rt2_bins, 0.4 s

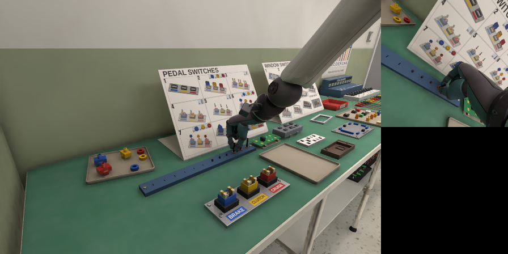R 462 -380 34, 7 -3 -100, 92 -38 8, 0, tips 15 38 125, 16 56 126, 6 43 74, -10 40 66, -21 39 60. Base. Camera 265 191 330, 50 -78 -36, -84 -54 0

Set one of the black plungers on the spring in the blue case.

0 128 129 134 128 128 128 255 129 131 127 129 126 126 128 128 126 128 128 126 128 128 127 128 128 128
